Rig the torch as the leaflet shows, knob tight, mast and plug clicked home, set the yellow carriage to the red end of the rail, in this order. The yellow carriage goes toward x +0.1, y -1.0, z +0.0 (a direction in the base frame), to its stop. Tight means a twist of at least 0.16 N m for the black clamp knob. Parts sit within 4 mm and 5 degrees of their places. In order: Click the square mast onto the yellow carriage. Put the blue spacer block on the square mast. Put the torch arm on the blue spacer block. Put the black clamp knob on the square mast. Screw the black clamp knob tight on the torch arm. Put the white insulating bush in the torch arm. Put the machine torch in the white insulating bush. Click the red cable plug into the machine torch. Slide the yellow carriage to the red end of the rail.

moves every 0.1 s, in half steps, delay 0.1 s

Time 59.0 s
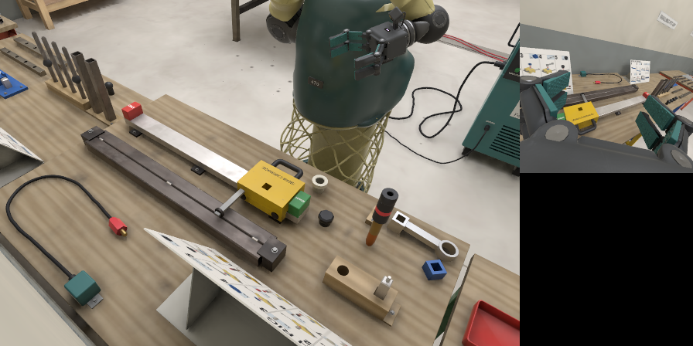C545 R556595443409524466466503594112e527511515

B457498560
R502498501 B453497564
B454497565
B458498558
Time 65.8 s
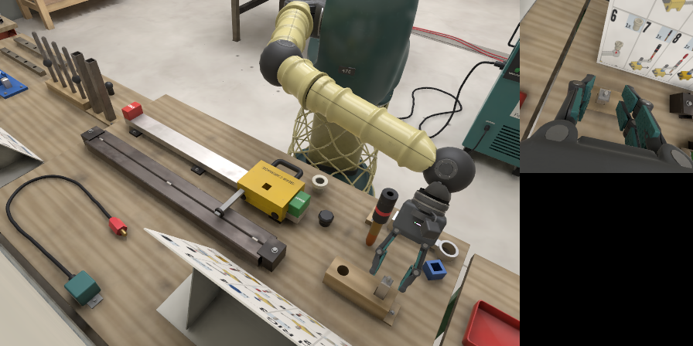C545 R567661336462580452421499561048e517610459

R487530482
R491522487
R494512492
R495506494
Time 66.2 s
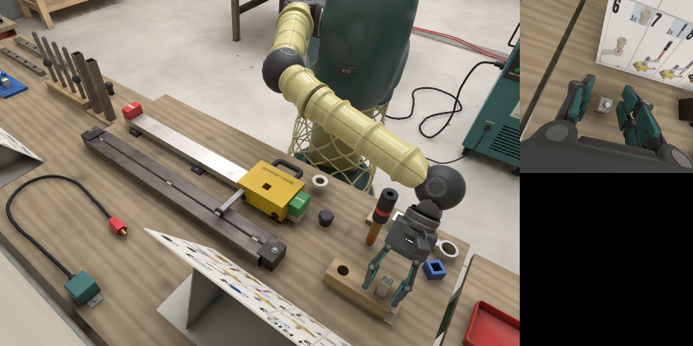C545 R565667332463580452421499561048e518613458

hold
R500502500
hold
hold
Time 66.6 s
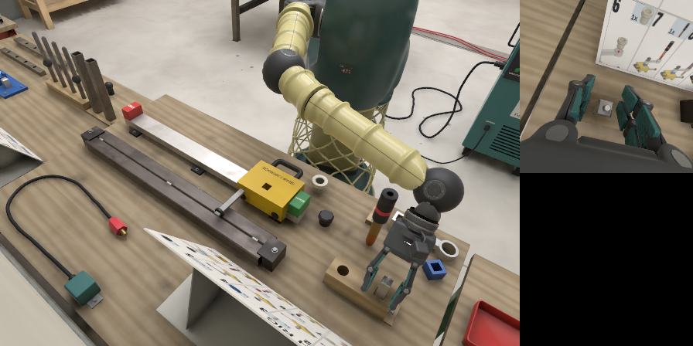C545 R565667332463580452421499561048e518614458

R500498500500500500461
hold
hold
hold
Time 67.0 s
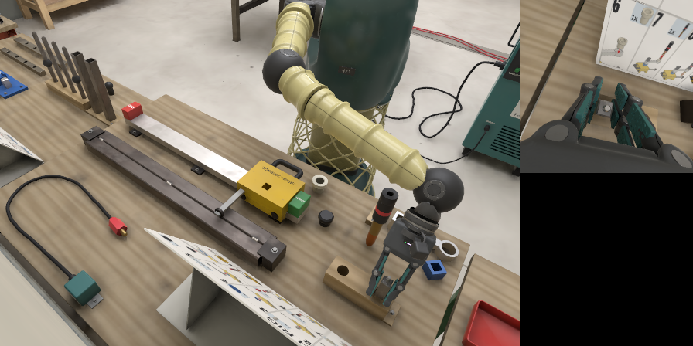C545 R565667332463580452421499561019e518614458

R499498502
R500482500
R500462500
R502448501
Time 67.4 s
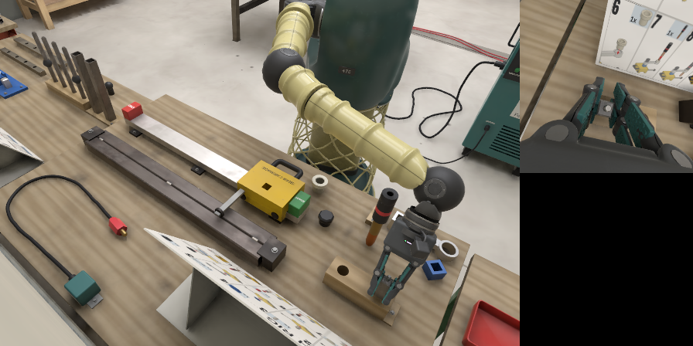C545 R564664332463580452421499561019e518612458

R501444502
R501448502
R499448502
R493450510
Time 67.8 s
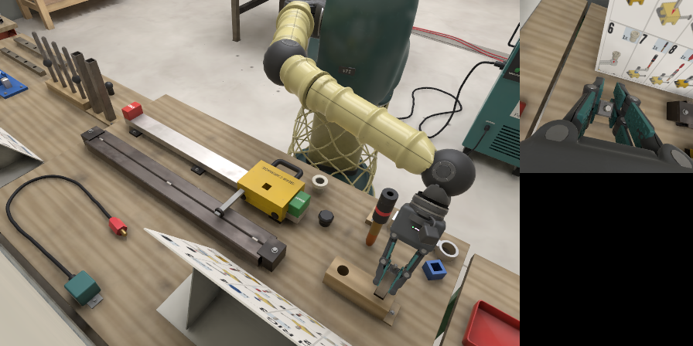C545 R565653332463580452421499561019e519606459

R481452522
R463454541
R447458560e411472527
R437464574e394478536
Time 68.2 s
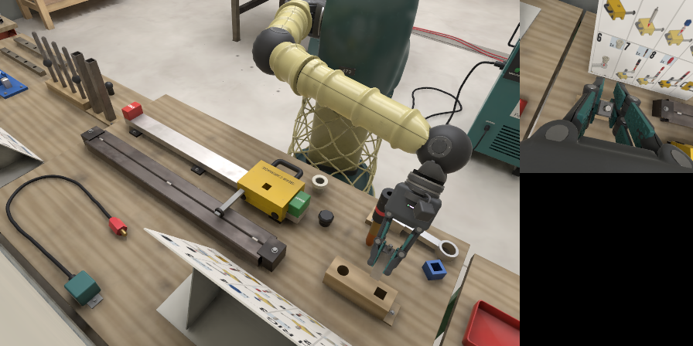C545 R558643340463579452421500561019e506600463

R431470580
R429478581
R428482583
R428484585
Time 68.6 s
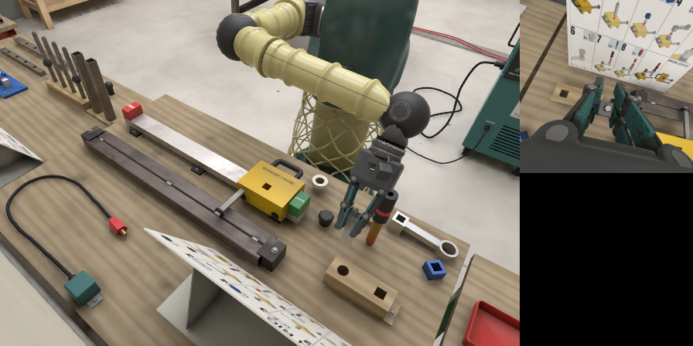C545 R543638358463579452420500561019e483595474

R428486585
R428490585
R426492583e410500566
R426494583
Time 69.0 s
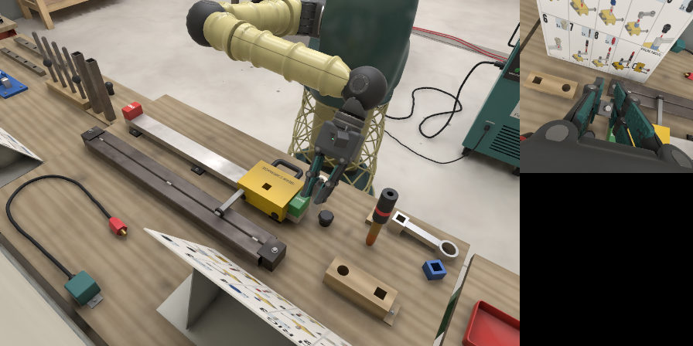C545 R527636376463579452420500561019e463593488

R428500583
R430504586
R430510584
R438520572
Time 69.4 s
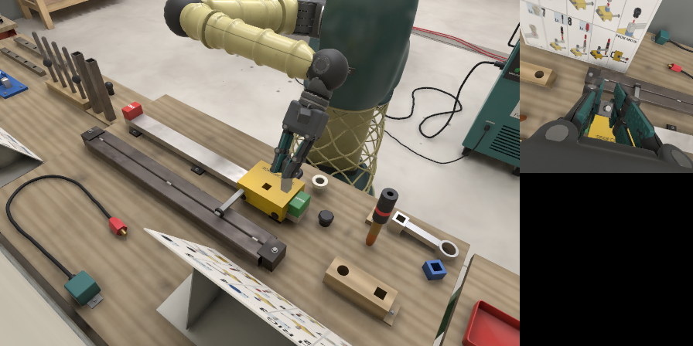C545 R512637394463579452420500561019e446593504

R450530557e449524554
R471532535
R486530519
R496520507
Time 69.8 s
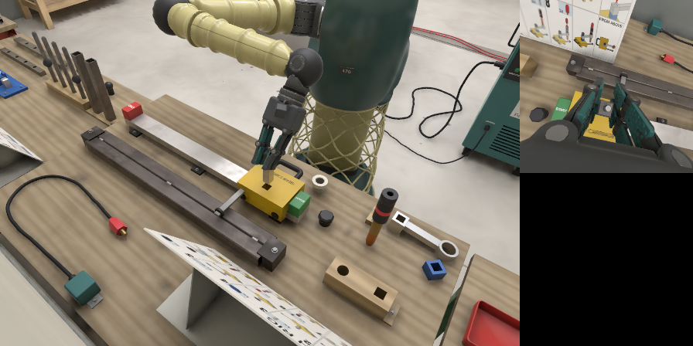C545 R504644403463580452421500561019e438598512

R499514502
hold
hold
R501498502
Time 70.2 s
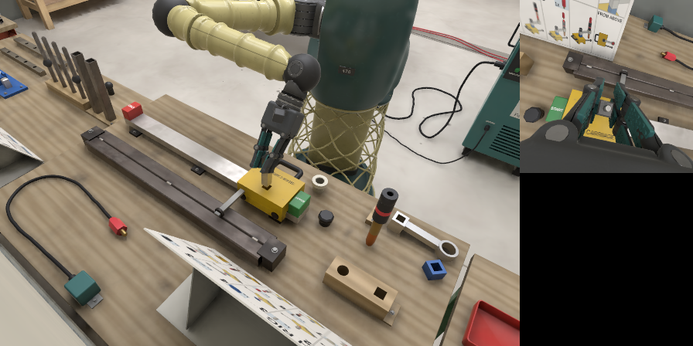C545 R504646403463580452421499561019e438599512

hold
hold
R502498501
hold
R504496501
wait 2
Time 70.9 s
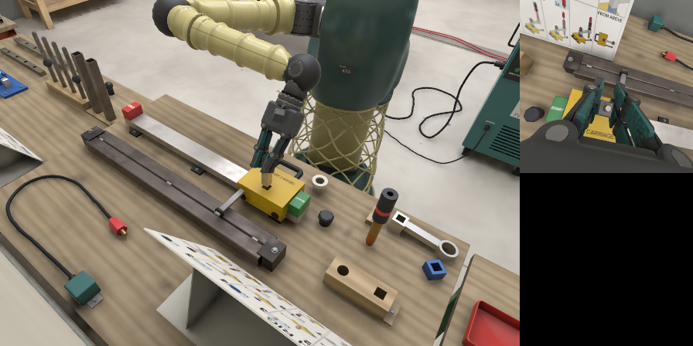C545 R504646403463580452421499561019e438598512

hold
R502500501
R502506501
R504508501500498500500
R504508501
R502508501
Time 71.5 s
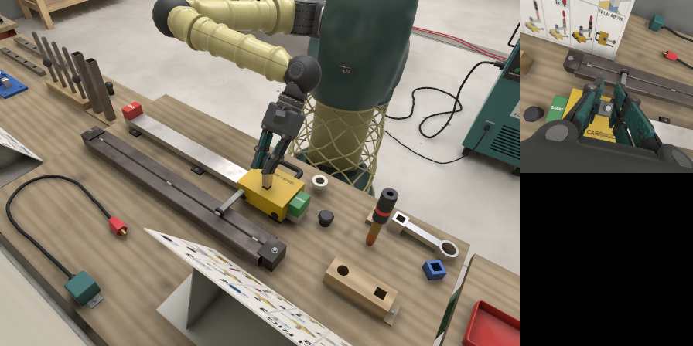C545 R505647403463580452420499560019e438599512

R500508500
R500506500
R501508502
R502510501
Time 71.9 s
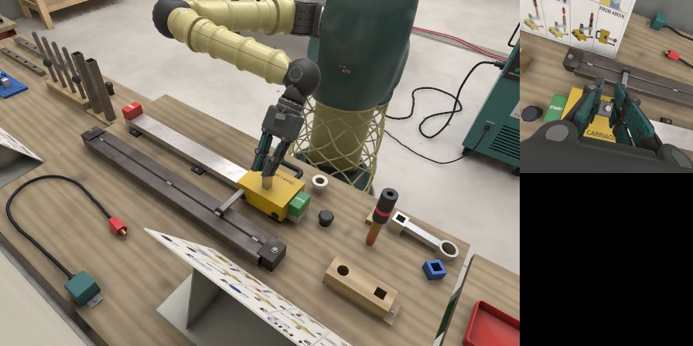C545 R505649403463580452420499560019e438600512

R502510501
hold
R502500501
hold
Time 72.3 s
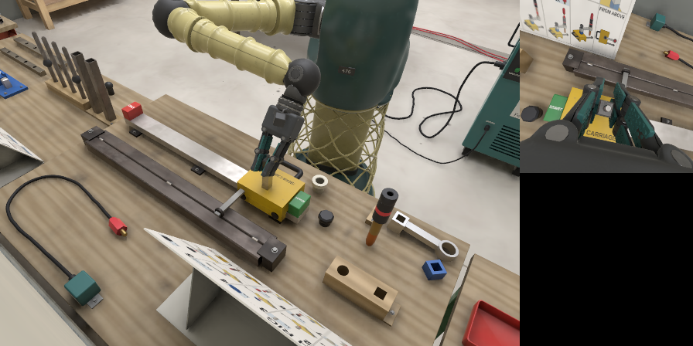C545 R505649403463579452420499560019e438600512

hold
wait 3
R502498501
R502492501
R502490501
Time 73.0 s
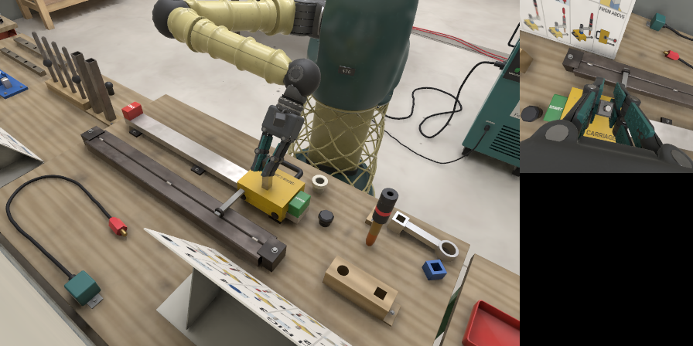C545 R505649403463580452420499560019e438600512

hold
hold
R500500500
R499502502
R499506502
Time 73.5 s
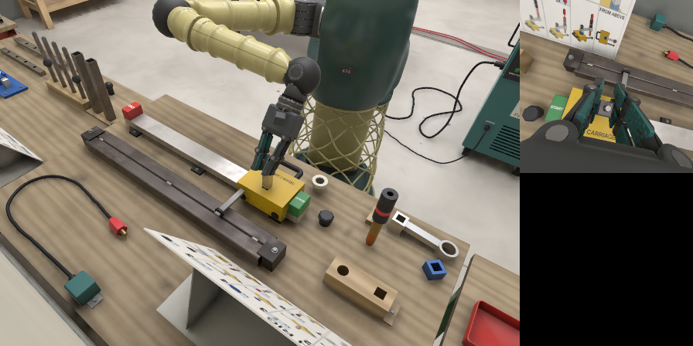C545 R505648403463580452420499560019e438599512

R502508501
R502508501
R502506501
R502502501501500498500
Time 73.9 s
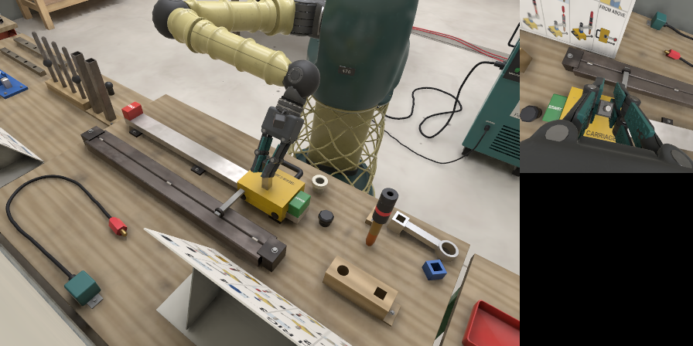C545 R505650403463580452420499560019e437600512

hold
hold
R502508501
R502516501
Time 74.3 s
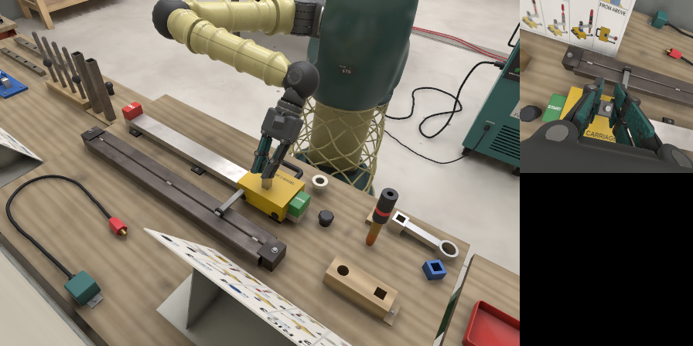C545 R504651403464580452420500560019e437601512

R502522501
R502520501
R502518501
R502516501
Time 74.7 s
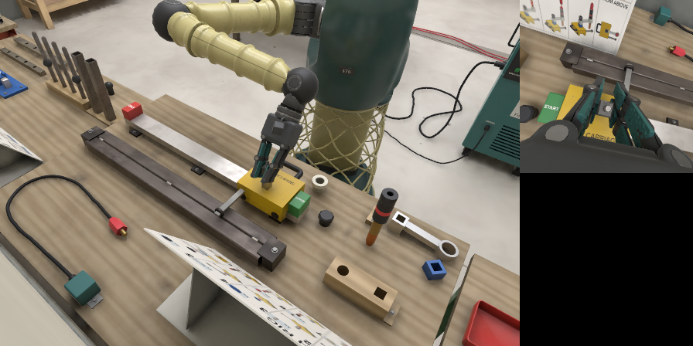C545 R504656403464580452420500560019e437603511

R502516501
R502522501
R502524501
hold
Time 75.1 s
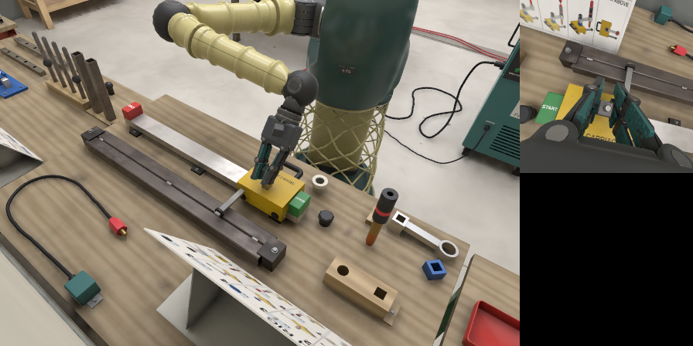C545 R504656403463579452420500560019e437603511

R502516501
R502510501
R502504501
R502498501
hold
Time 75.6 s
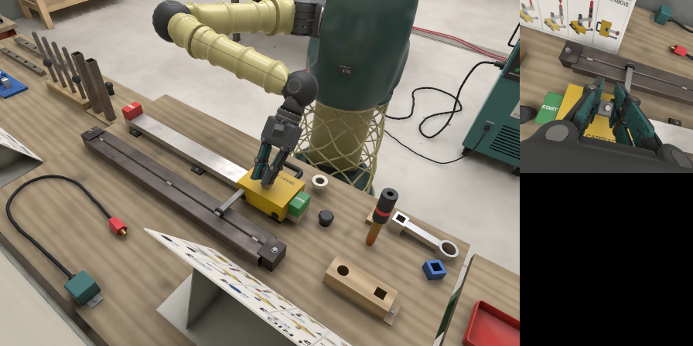C545 R504656403463580452420500560019e437603512

R502496501
hold
hold
R502498501500500500540
R502498501500500500540
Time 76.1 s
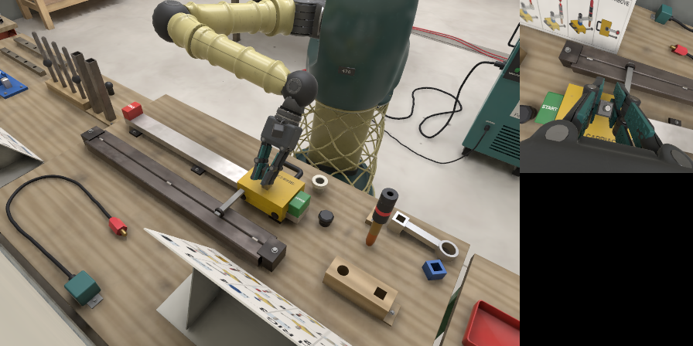C545 R504656403464580452420500560022e437603512

R502498501502500501540
R502500501502500501524
R500502500500500500500
hold
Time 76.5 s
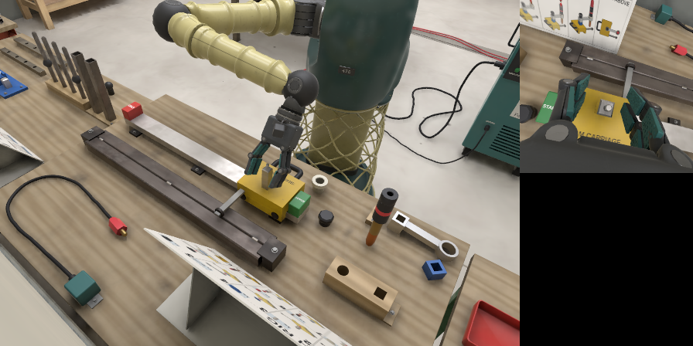C545 R505656403464580452420500560064e437602511

R503488505
R509470511e499492504
R523448521500496500500
R539430532500492500500
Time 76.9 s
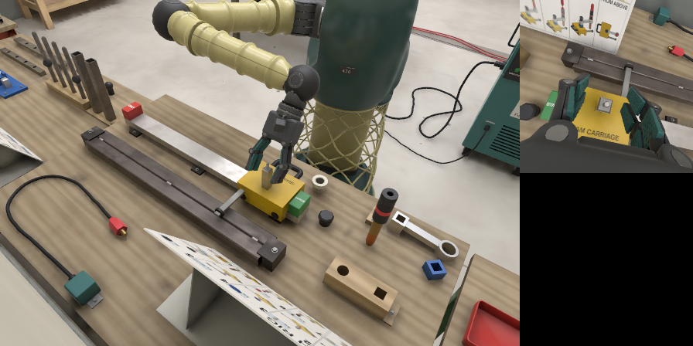C545 R507650406464580452420500559064e437600512

R557424535500490500500
R575432536500490500500
R591446532502488501500e531466473
R601456527502486501500e538472463
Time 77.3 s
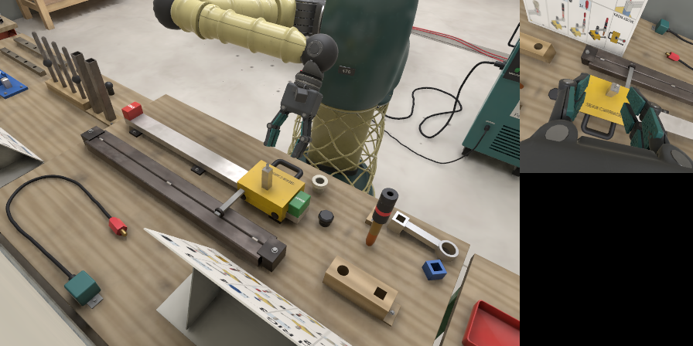C545 R522636413468580449415500553064e441591510

R609470519502484501500
R611482511500482500500
R614492502500480500500
R612498493501480498500e560494442
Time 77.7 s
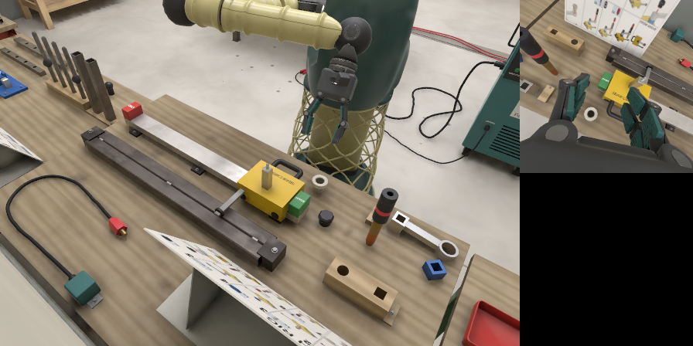C545 R545631415475580445409499541064e452586500

R611504482502480499500e565500440
R610510471502480499500e570504439
R605516461500480500500e568506443
R601520452498478499500e568514445
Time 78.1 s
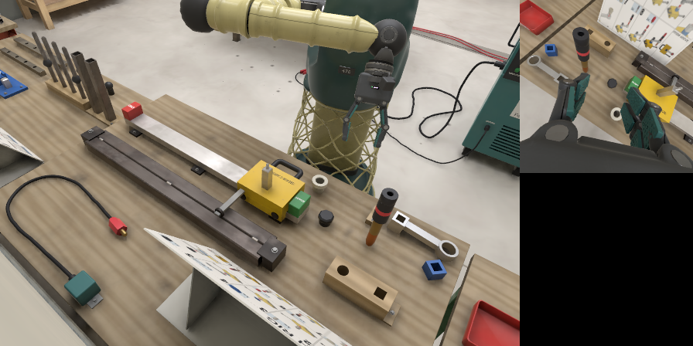C545 R569633409483581443404499527064e467586486

R594526442499478498500e565522448
R585530435501480498500e564526452
R579536429500480500500e563530454
R572540423498480499500e560536457
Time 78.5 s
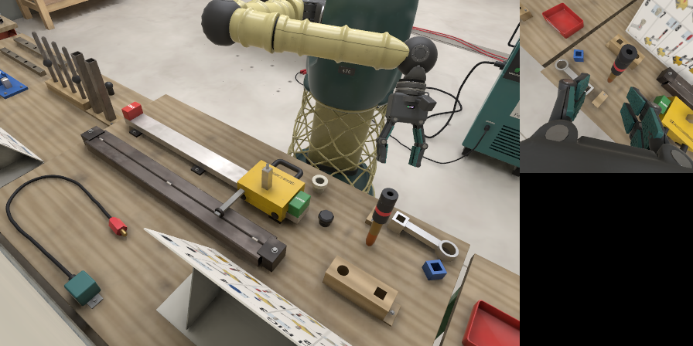C545 R588639396492581442401499513064e482591475

R563546418498480499500e555540462
R553552415498482499500
R547558416499484498500
R539564415499484498500
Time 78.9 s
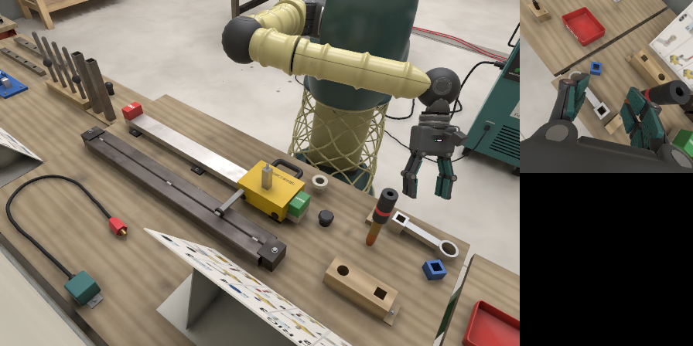C545 R600650378500582442400499500064e495600467

R529566421498486499500
R519568428498488499500
R513560441498492499500
R506546458498496499500
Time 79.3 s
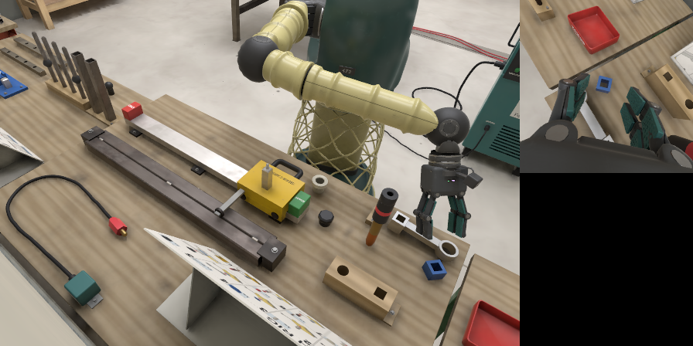C545 R606664363505582443400499491064e504610462

R501530473498498499500
R498522485498498499500
R498512491
hold
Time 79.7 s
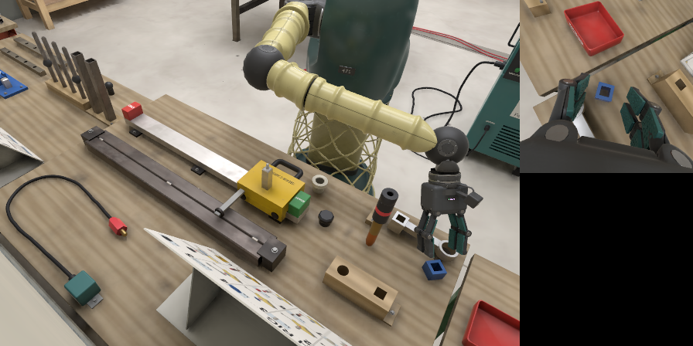C545 R606669359506581442401499490064e505613461

R500500500
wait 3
R500500500
R498500499
hold
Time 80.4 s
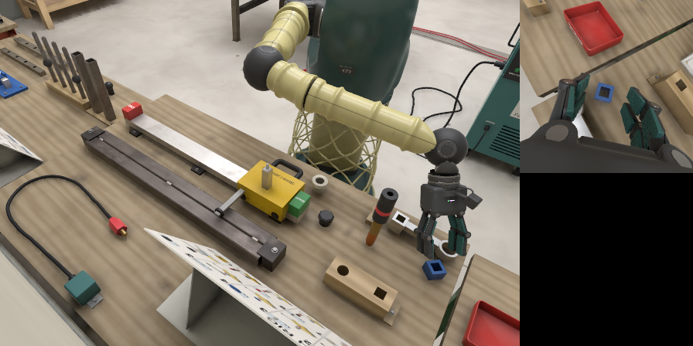C545 R606669359506581442401499490064e505613461

hold
hold
R501514488
R503530476498500499500
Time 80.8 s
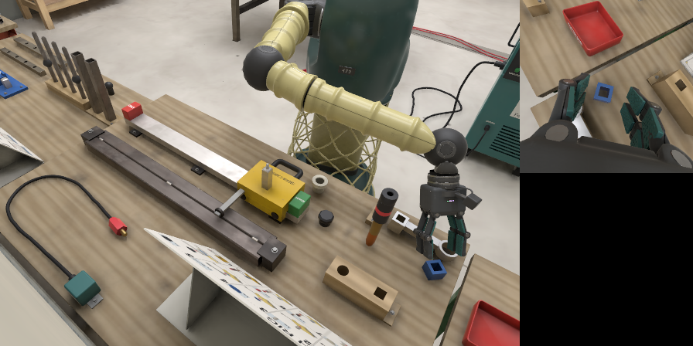C545 R606670358506581442401499490064e506614461

R503542470e517536492
R503544468
R503534474
R502524484
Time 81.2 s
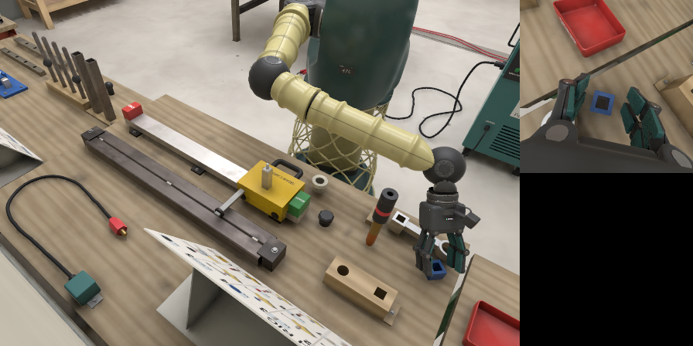C545 R606679351506581442401500490064e510620460

R501512490
R500508494
hold
hold
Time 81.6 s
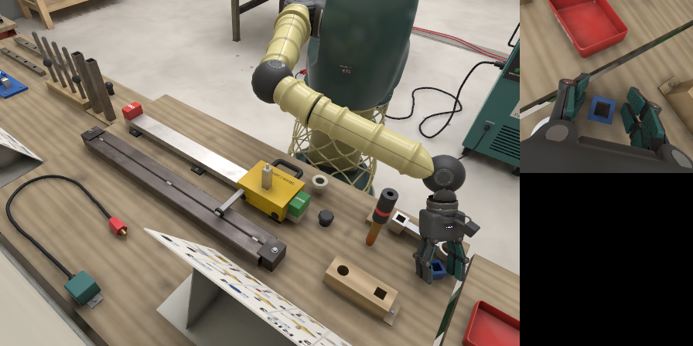C545 R606681349506581441401500490064e511622459

hold
hold
R502500501500498500460
R504500501
hold
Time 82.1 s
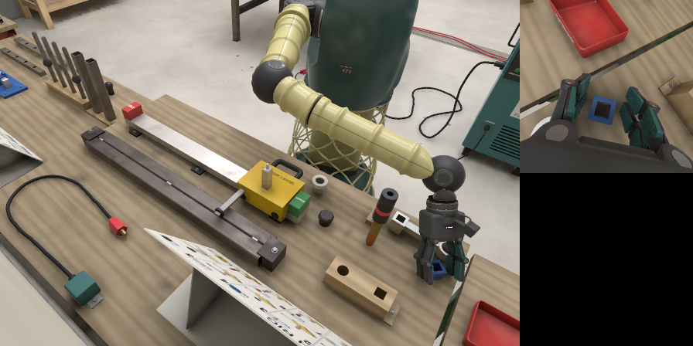C545 R607681350506581441401500489041e511622459

hold
hold
R499496502
R499482502
R500462500
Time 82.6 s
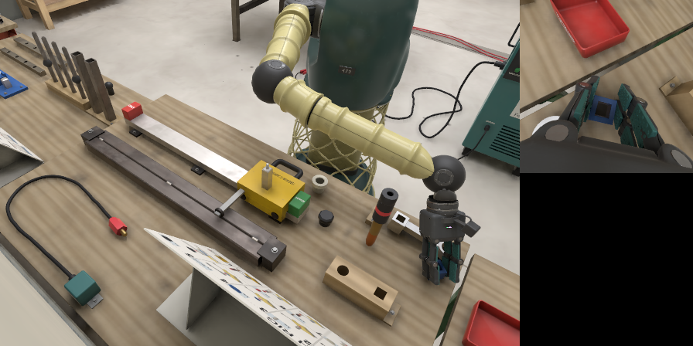C545 R607681350506581441401500489035e511621459

R498444499500502500500
R492430500500504500500
R477418500500508500500
R463408500500510500500
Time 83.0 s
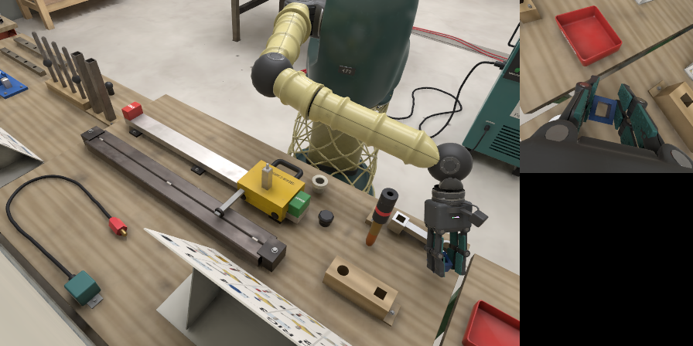C545 R605668350505581441400500491035e510613460

R446412501502512501500
R432418503502514501500
R422432505500516500500e452464522
R412440508500516500500e448472522
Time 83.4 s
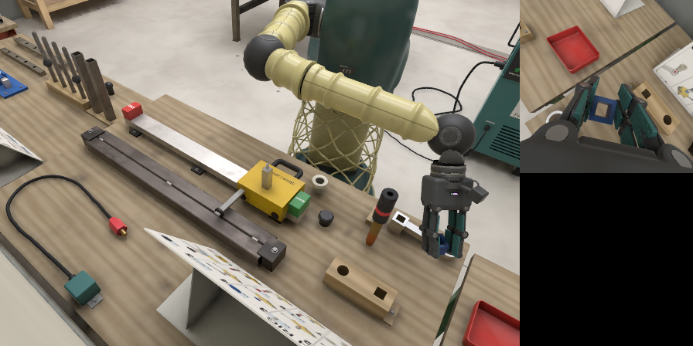C545 R593650350500581441400500500035e502603464

R407446513500518500500e445472524
R406452517500520500500
R404460522502520501500
R402466528502520501500
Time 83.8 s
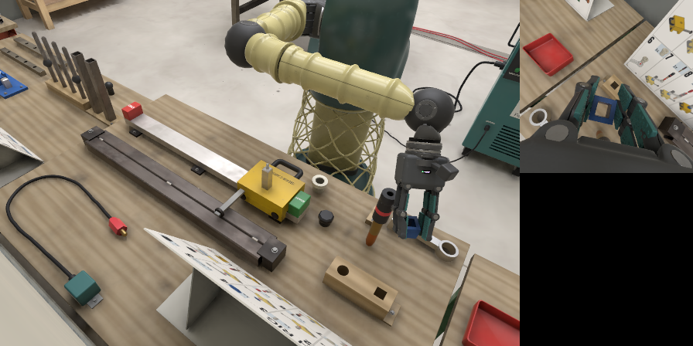C545 R573639353492580441401500514035e489597470

R401472532502522501500
R402474536500522500500
R404476543500520500500e436486540
R405478548502520501500e435490544
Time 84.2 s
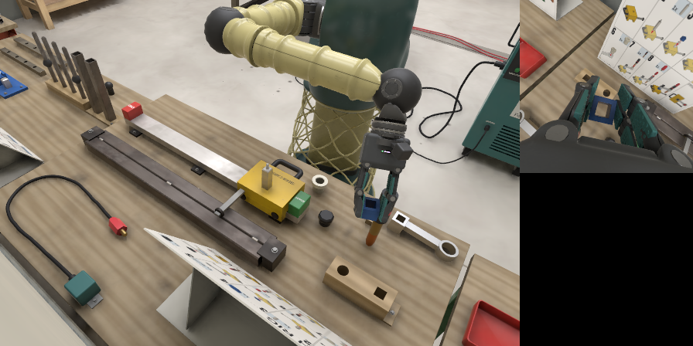C545 R552632361483580443404500529035e475593479

R408482553502522501500e439488545
R413484558502522501500
R415488563502520501500
R416492567502518501500
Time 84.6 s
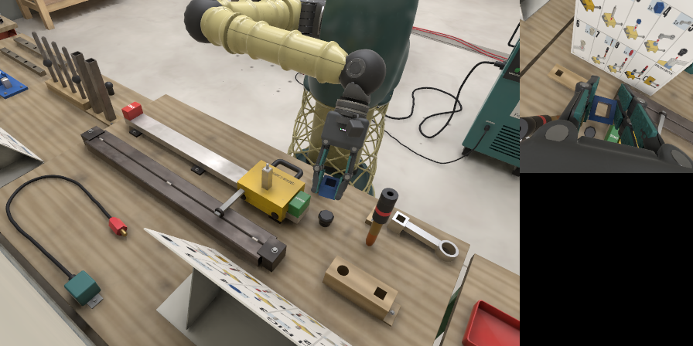C545 R532628373475580446410500543035e461590490

R419496570502518501500
R423500574502516501500e439500560
R428508577502514501500e439508561
R434516577502514501500e444512559
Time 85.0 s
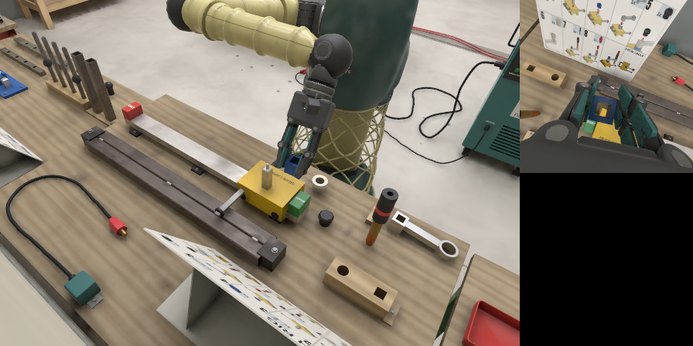C545 R515628388468580450416500554035e447590504

R447526568502512501500
R464534552502508501500
R480536532
R491534516502504501500
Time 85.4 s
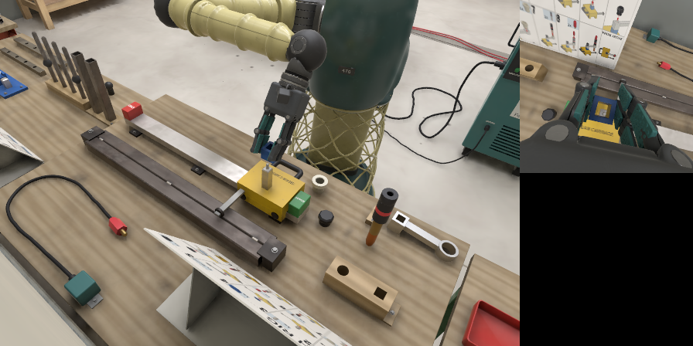C545 R505633402465581452420500559035e439593513

R498524508
R501514502
R500506500
R500502500
